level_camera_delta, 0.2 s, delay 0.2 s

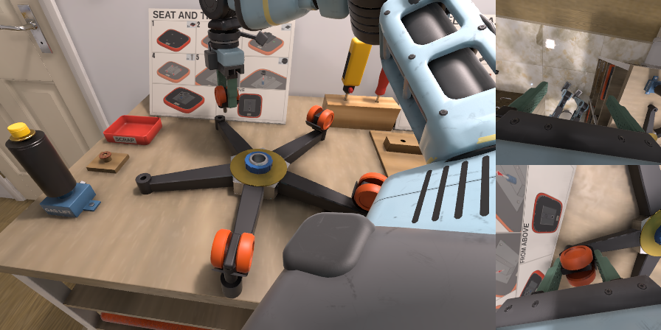R -52 260 573, 0 100 -1, 42 -1 -91, 57. L -438 89 -79, 0 100 1, 21 -1 98, 110. Base. Head -52 40. Camera 364, 0 65 76, 100 0 0

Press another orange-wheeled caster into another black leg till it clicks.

R492503505501498501490 L500500500
